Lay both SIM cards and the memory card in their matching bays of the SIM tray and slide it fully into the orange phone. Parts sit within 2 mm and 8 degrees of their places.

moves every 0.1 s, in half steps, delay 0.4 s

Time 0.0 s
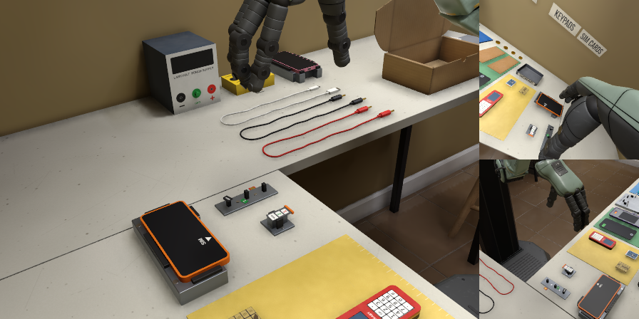C532 R513554387500600500411500454115t519487648i527625649m505626650r484626645e601555413

hold
Rm500498500
Ri497500500m500477498r500488501
Ri495500500m501448482r500451492
Ri493500499m502436455r502430465
Rm502455450r503442438
Rm502481465r503474446
Rm501496487r501495471
Rm500498492r500500491
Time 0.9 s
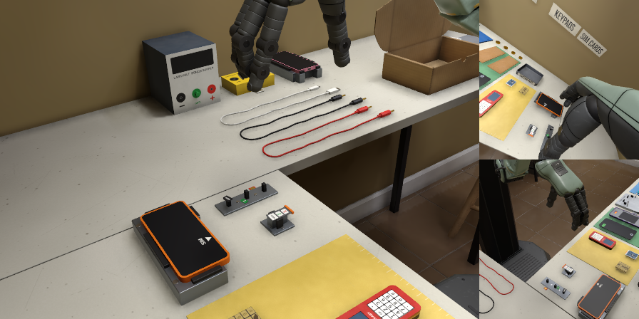C532 R513554387500600500411500454105t519487648i524625649m505598646r484606646e601555413

Rt500502500i500502499m500500494
R499496503498500507500t500502501m500500496
R498490507495502517500t500503501i500501500
R499488509494502524500t500503501
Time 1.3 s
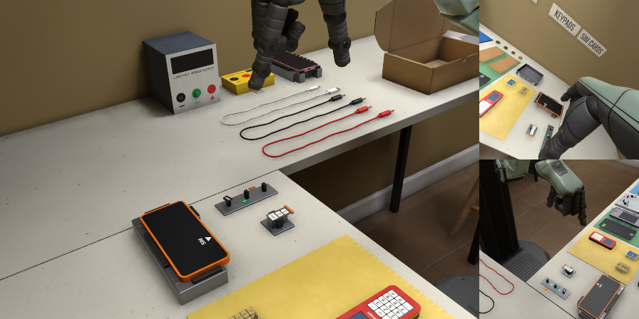C532 R513554387500600500411500454081t520487647i520621650m508553595r486549582e601555413

R499488509493502528500
R497488510493504528500t500504500i500498500
R495490510495504527500t500505501i500495501m500500499
R496492512495502527500t500501500i500499500m500500499
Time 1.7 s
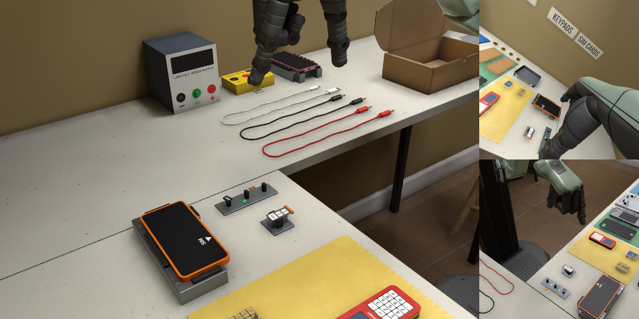C532 R513553388494600499411494454078t520489648i520618650m508553590r486549580e603556414

R498494511493502528500t500503500i500498500m500499500
R497494510493502528500i500497499m500500501
R497496510493502528500t500503500i500496500
R497500510493502528500t500503500i500496500
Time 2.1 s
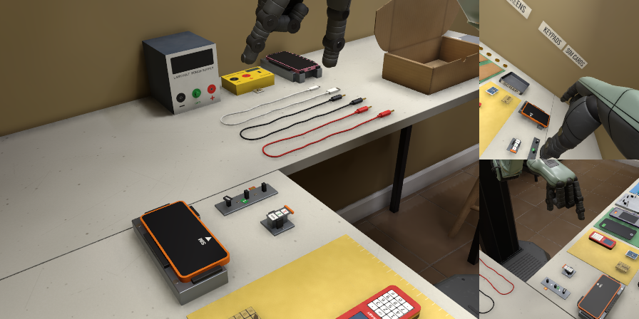C532 R511550390473596495414474457072t520494649i520618650m508553590r486549580e614559416

R497504510493504528500t500503500i500496500
R497508510494504525500t500503500i500496500
R495510510494502525500t499503500i499496500
R495512508496502523500i499495500
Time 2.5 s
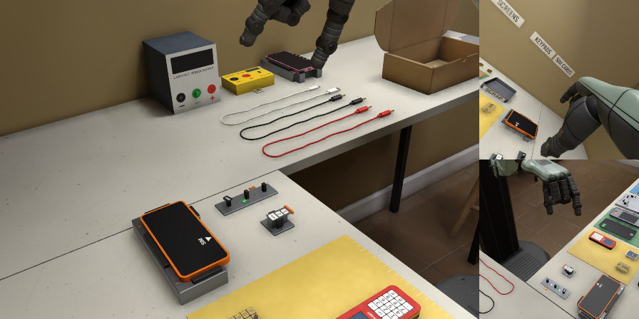C532 R510548392453588491421454460067t520497649i520614650m508552590r486549580e627562417

R495512508497502520500t500503500
R495514508495502517500t500506500i500496500
R495514510497502514500t500503500i500496500
R493514511498504511500t500504500i500496499
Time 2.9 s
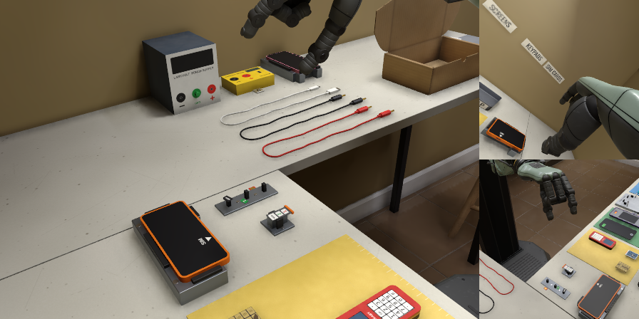C532 R508548394438578489430439463061t520501649i520610650m508553590r486549580e640563418

R493516511498504507500i500496496
R493516509t500505499i500495493
R493518509500502500500t500505497i500497494
R491518510499502498500t500504496i501497493
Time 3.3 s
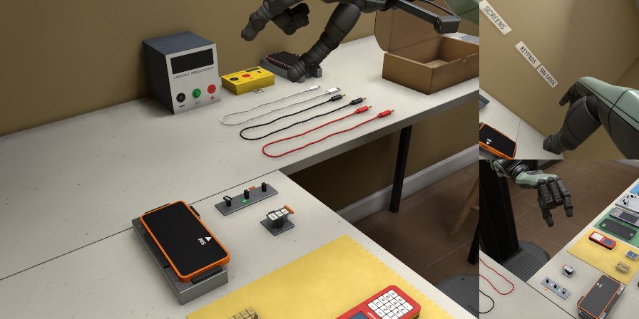C532 R507551396427567488440428466053t519506649i519603650m508553590r486549580e646562418

R491518510500502494500t500504492i501498494
R491518510500502489500t500503493i501496492
R491520510500502487500t500503493
R491522510500502483500t501505491i501496494
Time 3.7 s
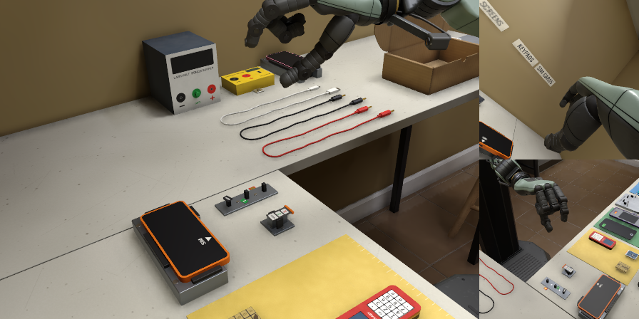C532 R505555399424565489441426468044t520511648i519597644m508553590r486549580e647562417

R491524512499502479500t502505491i501497496
R490522512500502477500t502505492i501496497
R489524510499500475500t501504496
R488526509499500473500t501504498i501496500
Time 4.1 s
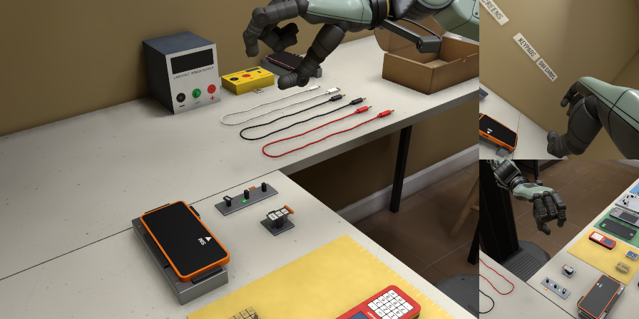C532 R503558401428569490437429469038t520516640i521593635m508553590r486549580e645562417

R489530510499500473500
R490532512500502472500t500502499i500495500
R489534510500502470500t500503500
R489538510498500471500t500505500i500495500
